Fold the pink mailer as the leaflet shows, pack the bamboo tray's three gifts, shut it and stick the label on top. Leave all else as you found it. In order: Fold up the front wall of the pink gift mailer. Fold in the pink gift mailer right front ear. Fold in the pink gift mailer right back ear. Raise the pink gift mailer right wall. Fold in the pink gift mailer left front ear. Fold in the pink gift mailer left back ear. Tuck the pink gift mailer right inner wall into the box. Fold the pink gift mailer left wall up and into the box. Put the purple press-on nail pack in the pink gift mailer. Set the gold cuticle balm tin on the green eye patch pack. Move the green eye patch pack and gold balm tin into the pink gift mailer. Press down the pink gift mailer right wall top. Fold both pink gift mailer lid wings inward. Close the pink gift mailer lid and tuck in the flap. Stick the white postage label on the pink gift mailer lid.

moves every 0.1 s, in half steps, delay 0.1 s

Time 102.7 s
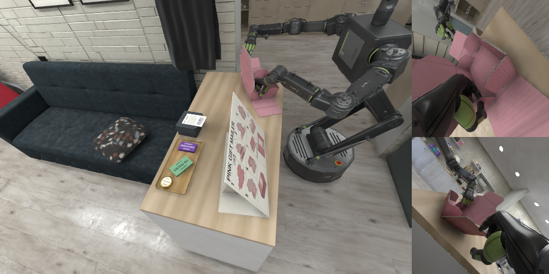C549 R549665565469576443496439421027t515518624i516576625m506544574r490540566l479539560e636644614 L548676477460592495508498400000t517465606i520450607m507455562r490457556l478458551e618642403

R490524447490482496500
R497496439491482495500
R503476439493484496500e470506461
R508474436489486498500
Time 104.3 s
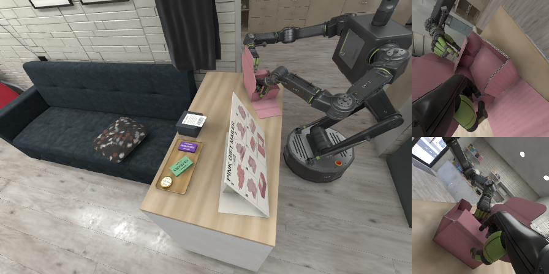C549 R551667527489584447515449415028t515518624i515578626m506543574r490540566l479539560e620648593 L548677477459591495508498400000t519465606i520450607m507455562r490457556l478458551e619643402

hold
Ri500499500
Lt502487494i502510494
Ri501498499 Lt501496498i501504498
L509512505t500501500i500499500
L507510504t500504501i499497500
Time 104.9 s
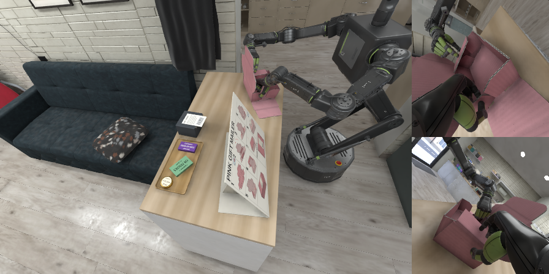C549 R551667527489584447515449415028t515517624i515578626m506543574r490540566l479539560e620648593 L549677477459591495508498400000t519465606i520450607m507455562r490457556l478458551e619643402

Ri501497500 L504502501t500506501i499495500
Ri501496500 L503496500t498515500i497479500m500501505r500501502l500502503
Ri501495500 L501494498t498515499i498482500r500502506
L503486500t497513498m499501510r500501504l501502506
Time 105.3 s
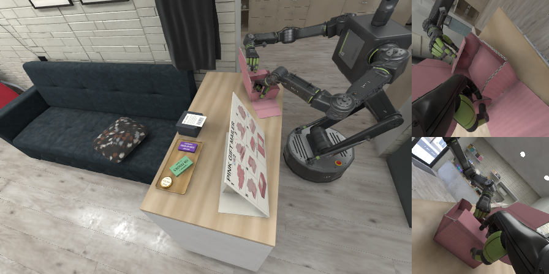C549 R551667527489584447515449415029t515517624i515579625m506543574r490540566l479539560e620648593 L549678477460592494508497400015t518476607i518437607m507456565r490458557l478459552e619643403

Ri500494500 L503472500t499500500r500501503l500500504
R503504503 L503452500504494498500t501495500m500500506r500500502l500500502
L506438500510486495500t501494500i500500501l500500502
Ri501495500 L511442502518470489500m500500501r500500502
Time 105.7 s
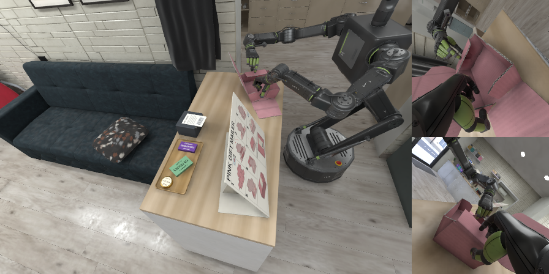C549 R551667527489584447515449415028t515517624i514577625m506543574r490540566l479539560e620648593 L550671477461592495511499401021t517479606i517430607m506457574r490459562l478460557e618639402

Ri501495500 L517456502527454484500r500500502
Ri501494500 L520468501533448481500r500500502l501500501e517496475
L521478503534446479500r500500502
L521484503534446479500l500500501
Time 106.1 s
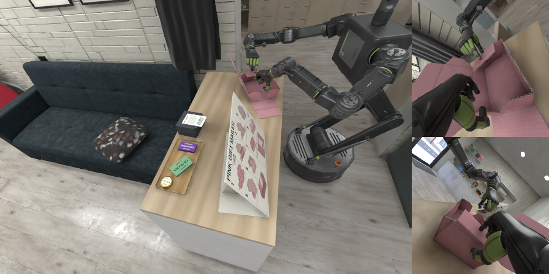C549 R551667527489584447515449415028t515517624i515577626m506543574r490540566l479539560e620648593 L553663478472596503539514409018t517476606i517430608m506457574r490459564l478460558e620638398

Ri501495500 L523486501534446479500r500501501l500501501
L523486501534444479500
L521488503534446479500
L521488503534446479500
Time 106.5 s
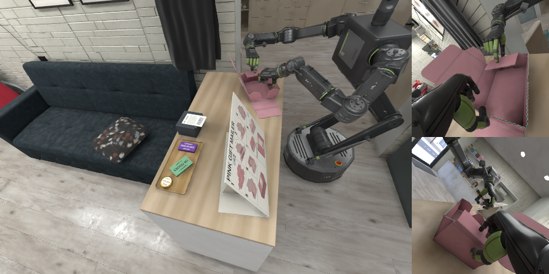C549 R551667527489584447515449415027t515517624i515576626m506543574r490540566l479539560e620648593 L559659479483596521578526443018t517476606i517430608m506457574r490460566l479461560e625641393

L523488501534446479500
L523488501534446479500
Ri501496499 L523490501534446479500
L524488503534446479500
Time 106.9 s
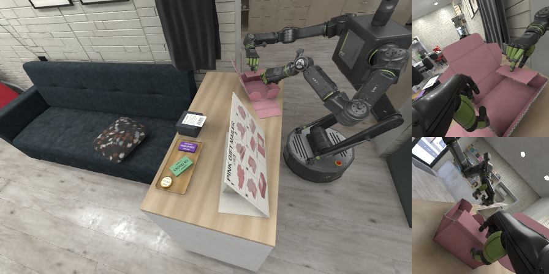C549 R551667527489584447515449415027t515517624i515576626m506543574r490540566l479539560e620648593 L563658480486592537595523480018t517476606i517430608m506457574r490460566l479461560e627644393

L524490503531450482500
L516492500520468489500
L507496501507488495500
L502498501
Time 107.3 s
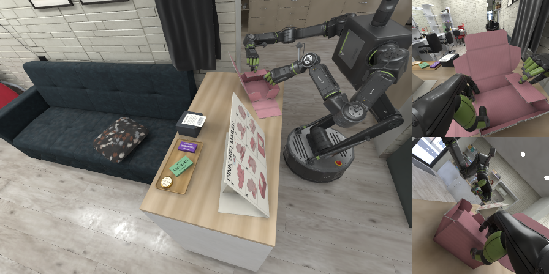C549 R551668527489584447515449415027t515517624i515576625m506543574r490540566l479539560e620648593 L567656481482584551598511517018t517476606i517430608m506457574r490460566l479461560e626648394

hold
hold
hold
L504498501e500492497
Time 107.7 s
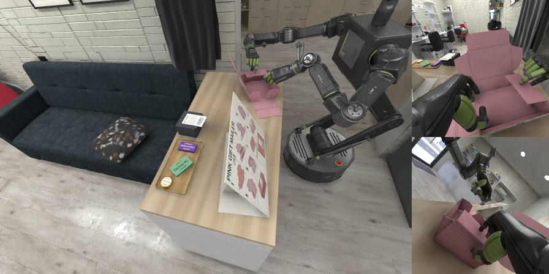C549 R551668527489584447515449415027t515517624i515575625m506543574r490540566l479539560e620648593 L567656481482584551598510518018t517476606i517430608m506457574r490460566l479461560e626648395

L506496500
Ri501497499 L506494500
Ri501497500
hold
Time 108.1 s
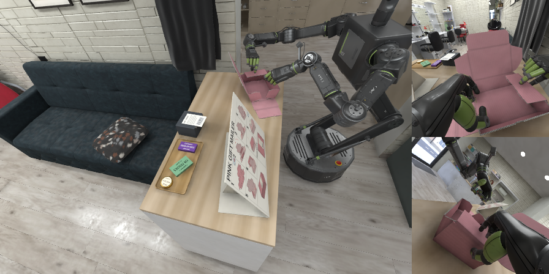C549 R551668527489584447515449415027t515517624i515576625m506543574r490540566l479539560e620648593 L568655481482584551598510518018t517476606i517430608m506457574r490460566l479461560e626647394

hold
Ri501498500
Lt500501501i499498501m500500501
Lt500511510i499487504m500498511r499500506l500500501
Lt500530515i500462507m498473535r498491529l501500515
Ri500498500 Lt499547506i502452501m497435538r495456547l497479541
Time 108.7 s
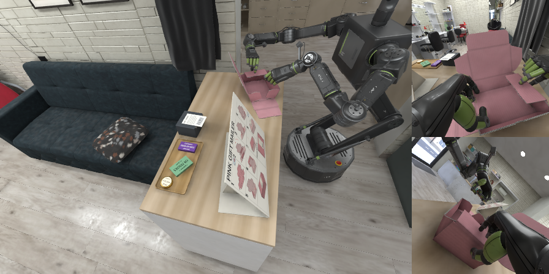C549 R551668527489584447515449415027t515517624i515576625m506543574r490540566l479539560e620648593 L567655481482584551598510518023t517479609i516426610m506457577r490460567l479461560e626647394

Lt497547491i505460495m498421520r497425536l490439539
Li505479492m500443500r499425511l489416507
Lt499514489i503489495m501475494r502455494l491437485
Lm501489495l499474484
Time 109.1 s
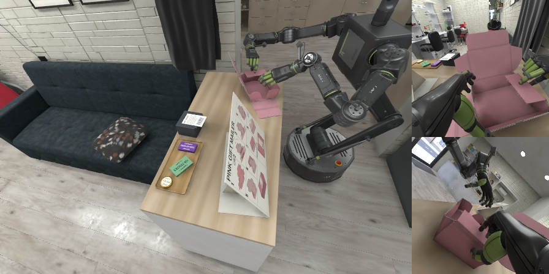C549 R551668527489584447515449415027t515517624i515576625m506543574r490540566l479539560e620648593 L568655481482584551598510518096t514532611i521374609m504377611r487384612l469390598e626647394

Lr500490494l501492491
L500514500500500497500m500496498l502496495
L496542502501502496500
L496556502502502494500
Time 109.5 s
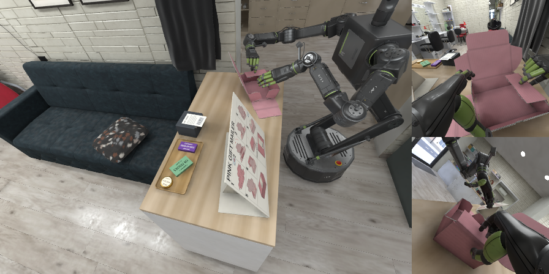C549 R551668527489584447515449415027t515517624i515576625m506543574r490540566l479539560e620648593 L567656481483584551598510518096t515536606i521370607m504370608r487371605l469376585e626647394

L497550500501500496500
L500540500501500496500
L504532501501500496500
L506530500
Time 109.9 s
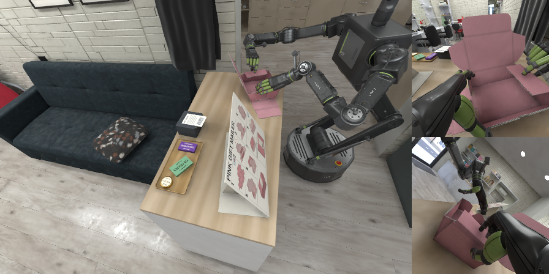C549 R551668527489584447515449415027t515517624i515576625m506543574r490540566l479539560e620648593 L566668481486584552598506517096t515536606i521370607m504369608r487370604l469375583e629653394

L506526500500500497500
L506520500
Lm497501501r502501502
Lr502502502
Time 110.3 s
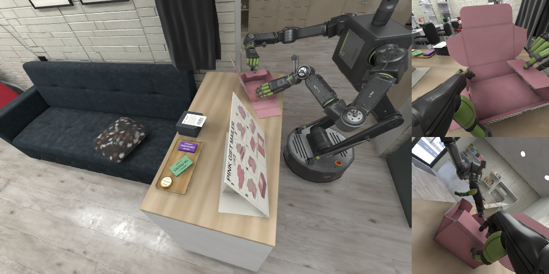C549 R551668527489584447515449415027t515517624i515576625m506543574r490540566l479539560e620648593 L567673481487585552598505517096t515536606i521370607m507368607r486368603l469375583e630655394

Lm496503502
Lm495503502r502503502
L501504498t500493507i500514510m496514511r502514511l503510510
L500502497t500488510i500514511m497514511r501514511
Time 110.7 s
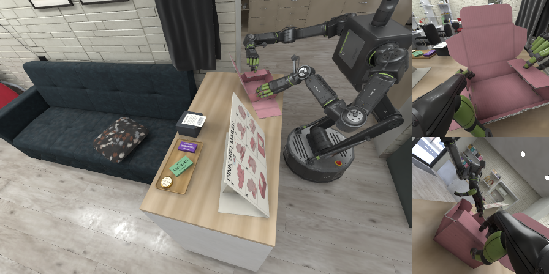C549 R551668527489584447515449415027t515517624i515576625m506543574r490540566l479539560e620648593 L567673481486585551598506517096t515536606i521370608m507368607r486368604l469375584e630655394

L498500496i500513510m497513510r501513510l502509509
L497502495501500493500t500492506i500512508m496513509r502514509l500508507
L497500495t500495503i500513507m496512507r502514509l500509507
L497500495501500493500t500496502i500514506m496513506r502515508l500510508
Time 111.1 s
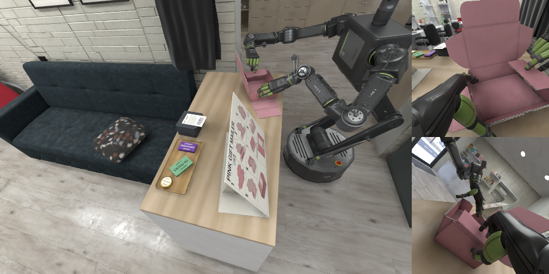C549 R551668527489584447515449415027t515517624i515576625m506543574r490540566l479539560e620648593 L566672480487585551598505517096t515522618i521390622m508388623r485383617l472390598e630654393

Ri501498499 L498502493502500491500t500496502i500513503m496512503r502516505l501510507
L499504492502500491500t500495503i500509501m496510501r503516503l501509506
Ri501498500 L498506493502500491500t500492504m497505500r503514502l501508504
L497510497502500491500i500504500m497504500r503509502l500503501
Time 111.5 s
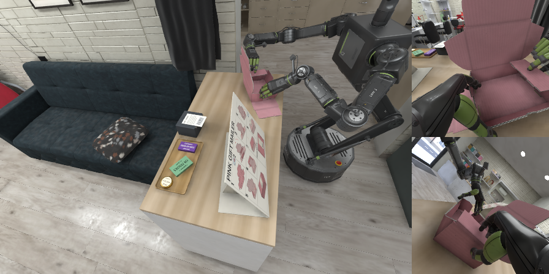C549 R551668527489584447515449415027t515517624i515576625m506543574r490540566l479539560e620648593 L566671479489585552599502517096t516518620i521404626m507403625r484392620l472400605e630654393

Lt500496501i500501500m497499500r503515502l500505502
Lt500492502i500503501m497499500
Lt499487503i500504501m497499500
L498508499i500505501
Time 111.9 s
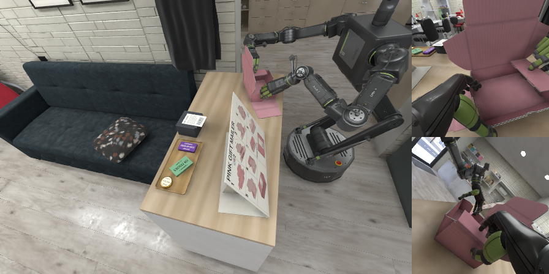C549 R551668527489585448515449415027t515517624i515576625m506543574r490540566l479539560e620648593 L565672479491585552599501517089t516512622i521407626m508409626r484397620l473406607e630653393

Lt500489503i500506500m496500500r503514501l500503501
Lt500486504i500511499m496506499r503520501l500509502
hold
Ri500498500 Lt500490502i500506499r504518501l500506501
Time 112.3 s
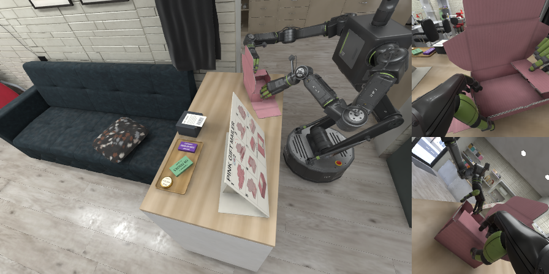C549 R551668527489585448515450415027t515517624i516576625m506543574r490540566l479539560e620648593 L565672479490585552599501517070t516500626i521417626m508414625r483402621l472413609e630653393

Lt500495500m496502500r504516501l500504500
Lt500500499r504516501
L506508500502498494500t499503498i500499500l500502500
Ri500498500 Lt499504498r504516500l500502500
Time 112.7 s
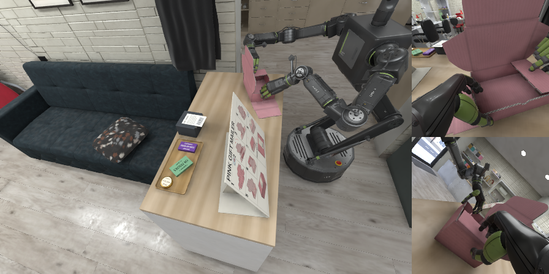C549 R551668527489585448515450415027t515517624i515576626m506543574r490540566l479539560e620648593 L565672479490585552599501516063t515497626i521420625m508417625r483407621l472418609e630653393

Lm496501500l500502500
Lr504517500l500503500
Li500501500m496502500l500503500
Lr504516500
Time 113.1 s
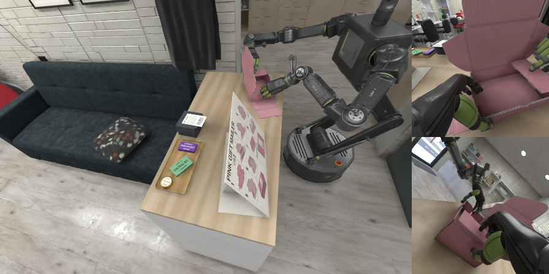C549 R551668527489585448515450415027t515517624i515576626m506543574r490540566l479539560e620648593 L565672479490585552599501516066t515500624i521420625m508419625r483410622l472421609e630653393

Ri500497499
R503500497503500500500 Ll500501500
R506502490514500502500 Lt500499500
R509502481529502504500
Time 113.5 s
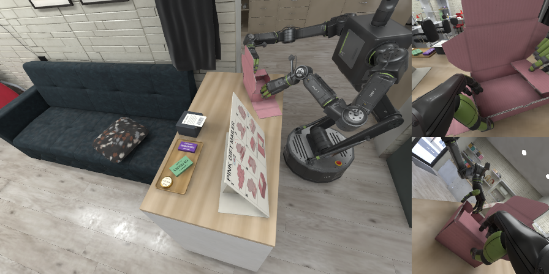C549 R552669527489587452515453413027t515517624i515575625m506543574r490540566l479539560e620647593 L565672479490585552599501516065t515500624i521421625m508420625r483411622l472423609e630653393

R511504475536502505500
R512504476533500502500i500499501
R507502485520500501500i500500501
R504500493507500501500t500501500
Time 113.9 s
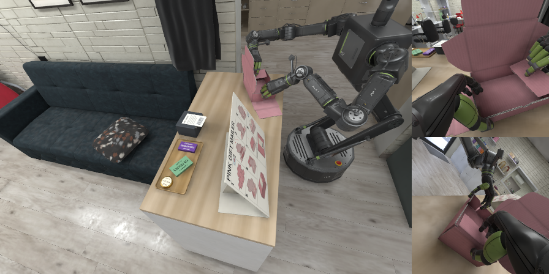C549 R553669524486595471516473405028t515516624i515575625m506543574r490540566l479539560e618643593 L565672479490585552599501516065t514501624i521421625m508420625r483412622l472423609e630653393

Lt501500500
Rt500503500i500501500
R503500497503500500500t501506500i501494500
R501502496513502500500t501508499i501491499m500500498r500500498l500501499
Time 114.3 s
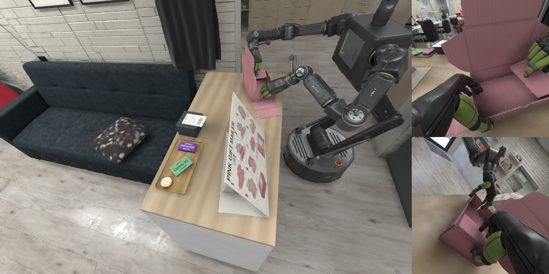C549 R553670524486595473515475404028t515516624i515575626m506543574r490540566l479539560e618642593 L565672479490585552599501516066t515501624i521421625m508421625r483413622l472423609e630653393

R501506490524504500500t501508499m500500497r500500497l500501498
R500508487531504498500t501509499i501492498
R501510490533504499500r500500498l500500498e483468477
R501512493531504501500t501510499m500500499e484470478
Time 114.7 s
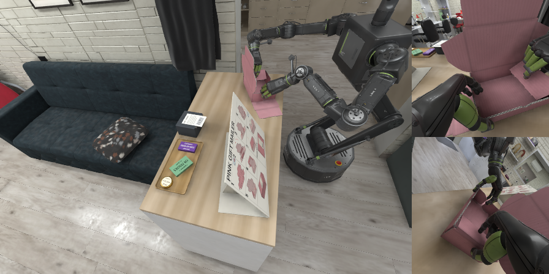C549 R553671523486599491513493401023t515518624i516569625m506543571r490540564l479540558e616638590 L565672479490585552599501516066t515501624i521421625m508421625r483413622l472423609e630653393

R501512493531504503500t501510499i500495500m500500498r500501498e487470481
R502512494531506503500t501511498i500495499l500500499e487476478 Le500498497
R502514494531506503500t502513498i500494499
R502518491531504503500t502514498i500493499m500500499r500500499l501501499
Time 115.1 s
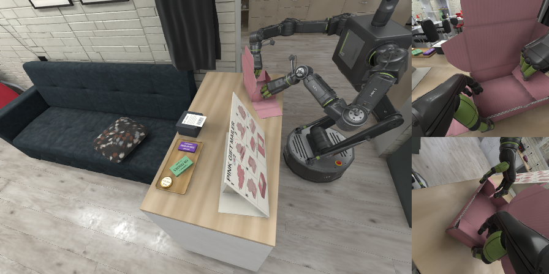C549 R553674523484598515509517402016t514523624i516565624m506543569r490541562l478540556e613632586 L565672479490585552599501516066t515502624i521421625m508421624r483414622l472423609e630653393

R502518494530504502500i501493499r500500499l501501499 Lm496498501
R502512494517502502500t502515497i501493499m500501498r500500498l500501498
Rt502516496i501494498m500501498r500501498
Rt502513497i500496499m500500497r500501497l500500498
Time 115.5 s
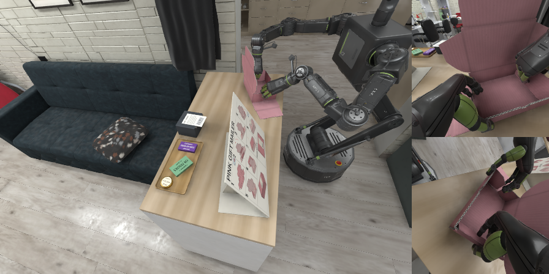C549 R553677523483593532506534406010t515526624i516558623m506544568r490541560l478541554e611629581 L565672479490585552599501516066t515502624i521421625m508421625r484416622l472423609e630653393

Rt502509499i500501501m500500497l500501498
Rt501506499i499503501r500501497
R501502496501500498500t502508499r500500499
R501506498503500500500t502517495i501492497m500500501r500500501l501499501
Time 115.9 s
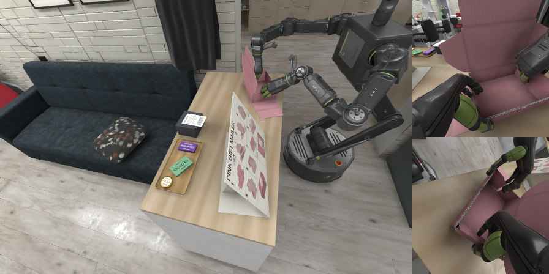C549 R553677523483593533506534406011t515526624i516561624m507544564r490543557l478542552e610629580 L565672479490585552599501516066t515502624i521421625m508421625r484416622l472423609e630653393

R502508501504500501500t503523493i503485495r500500501l501499501
R502510501506500500500i503484495l501500500
R502510501506500500500t503523492i503484494m500501499r500500499
R503512503i502483494
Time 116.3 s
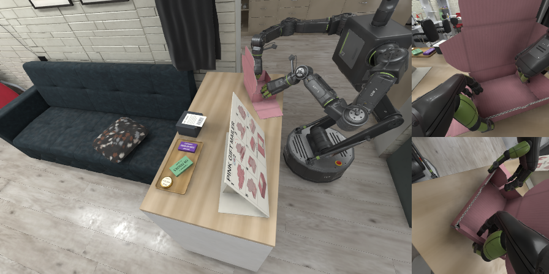C549 R553677524483592536505537407006t516530623i517558624m507544565r490542558l479541553e610629580 L565672479490585552599501517066t515502624i521421625m508421625r484416622l472423609e630653393

R502514504503500500500t502524492i502482493l500500499
R502516504t503524491m500500499r500501499
R500516506t503525490i503481492
R500516506
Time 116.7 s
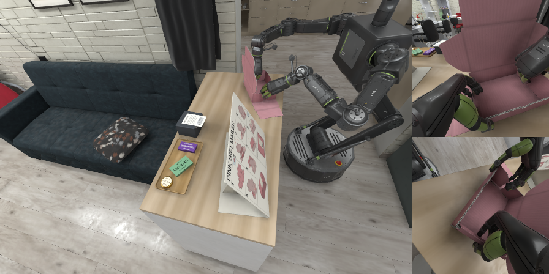C549 R553678525482591536505538408004t516531623i516557623m507545564r490543557l478541552e610629580 L565672479490585552599501517066t515502624i521421625m508421625r484416622l472423609e630653393

hold
R502514504
hold
hold
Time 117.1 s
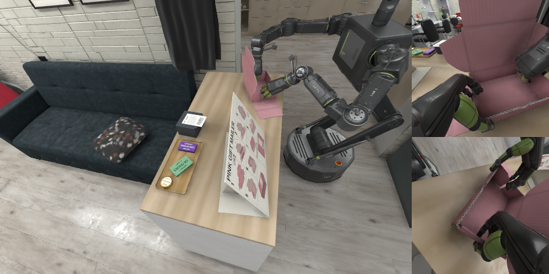C549 R553678525482591536505538408003t516533622i516556623m507545563r490543557l478541552e610629580 L565672479490585552599501516066t515502624i521421625m508421625r484416622l472423609e630653393

hold
hold
R502510504498500499500
R502506504494500498500
R503504505491498498500
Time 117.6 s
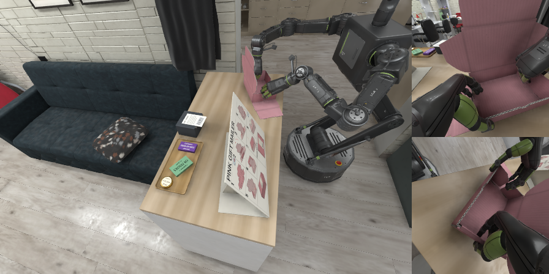C549 R553678525482592534506535407003t516533622i516557623m507545563r490543557l478541552e611630581 L565672479490585552599501516066t515502624i521421625m508421625r484416622l472423609e630653393

R502500507491498498500
R500498506491500498500
R502496504490500499500
hold
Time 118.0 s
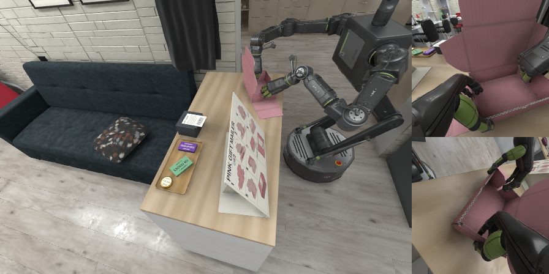C549 R553678525483595528507529405002t516534622i516557623m507545563r490543557l478541552e611631583 L565672479490585552599501516066t515502624i521421625m508421625r484417622l472423609e630653393

Rt504524491i504478491m500500499r499500499l500501499
hold
R502498501498500499500
Ri504477489
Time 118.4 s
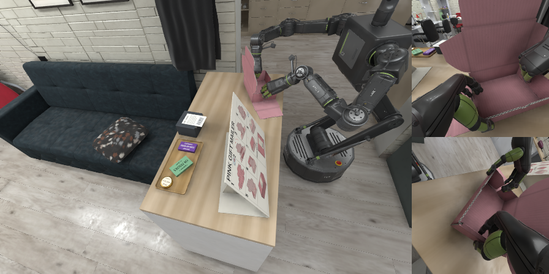C549 R553678525483595526507527404001t516535623i516558624m507545563r490543556l478542551e612631584 L565672479490585552599501516066t515502624i521421625m508421625r484417622l472423609e630653393

hold
hold
R502498504489498498500t504522491i504478490
R502494507476496497500
R499494510470496498500i504480491
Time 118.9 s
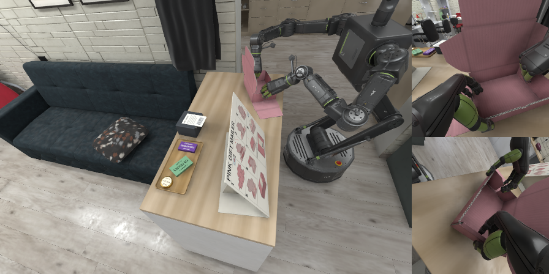C549 R553678525484596522508523403002t516534623i516557624m507545562r489543556l478542551e612632585 L565672479490585552599501516066t515502624i521421625m508421625r484417622l472423609e630653393

R500494513470496498500i503482492m500499500
R500500513473498498500e513518522
R501504511476498497500
R499514510t502524491i503485493
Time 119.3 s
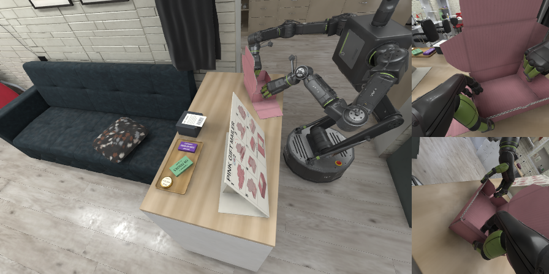C549 R553677525485599500512501401003t517533623i516555624m507547562r489543556l478542551e615637590 L565672478490585552599501516066t516502624i521421625m508421625r484416622l472423609e630653393

R501524508494500498500
R501526508
Rt501523491i503484492
hold
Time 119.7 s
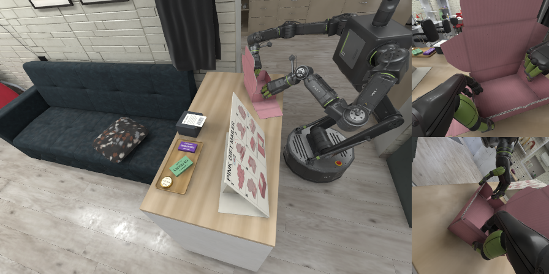C549 R553677525485599496512498401003t517532624i517554623m506547561r489543556l478542551e615638590 L565672478490585552599501516066t516502624i521421625m508421625r484416622l472423609e630653393

hold
R501528511
R499530510
R499532510
R498534511
R498536511
Lt499498500i500487500m496487500r504491499l500491500
Ll500482498
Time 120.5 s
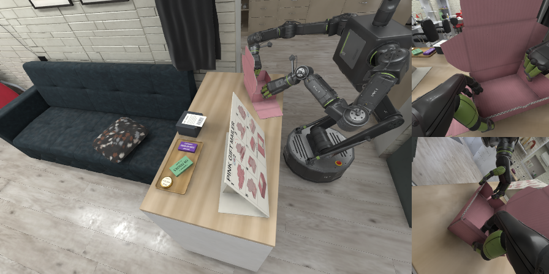C549 R553677525485599497512498401004t517531624i517553623m507546561r489543556l478542551e615638590 L565672478490585552599501516066t516501624i521421625m508420625r484416622l472423609e630653393

R498538511
Li499496500m496492500r503496500l501494499
R495502503500500500500 L495502503500500500500m496493500r504497500l501499500
Lm495493499r505497501l500499500
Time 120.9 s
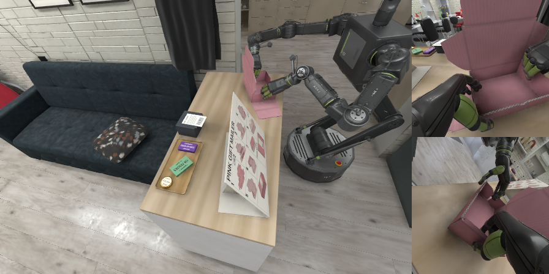C549 R553677525485599497512499401003t517531624i517552623m506546561r489543556l478542551e615638589 L566672479491585552599500516075t515500624i522408625m509411626r484408621l472406608e630653393

R497504500 Lm494495499r506498501
Lm493496499r505500501
Lm493497500r505501500l500499500
Lm492498500r506502500
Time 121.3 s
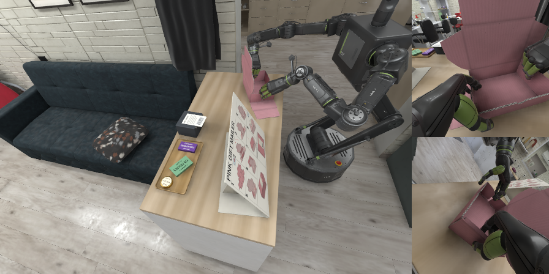C549 R552677525484599498512500401003t517532624i517553623m507546561r489543556l478542551e615637589 L565672479491585551599501516078t515500624i521407626m508406625r484404622l472406607e629653393

R506516505495500496500 L500508500503498497500m491498500
R512534510491500495500 L497516503504496493500m491499500r507503500
R512540513 L496522505m490499500r507504501
L496526505m489499500
